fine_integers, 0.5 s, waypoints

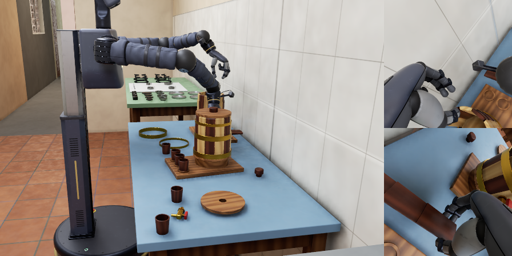R 568 -176 83, -14 18 -97, 12 -97 -20, 32, tips 15 23 124, 24 71 125, 6 71 125, -10 43 56, -22 42 51. L 629 -4 335, -6 -6 -100, -89 45 3, 27, tips 15 -26 124, 24 -68 126, 7 -68 125, -10 -40 66, -21 -39 59. Base. Camera 117 -1744 559, 20 94 -27, 98 -20 2
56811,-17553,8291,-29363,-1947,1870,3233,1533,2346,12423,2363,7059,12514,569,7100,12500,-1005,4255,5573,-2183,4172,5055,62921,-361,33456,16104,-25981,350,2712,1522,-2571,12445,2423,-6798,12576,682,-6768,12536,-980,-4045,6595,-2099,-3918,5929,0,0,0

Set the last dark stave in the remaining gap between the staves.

55248,-16588,13272,-24308,-6930,1020,1745,1726,4423,11918,2257,6003,12253,538,5964,12138,-1054,4208,5633,-2144,4173,5051,58544,-3805,40841,15568,-24799,448,2760,1539,-2579,12447,2441,-6881,12572,679,-6774,12533,-986,-4046,6535,-2098,-3857,5888,0,0,-1
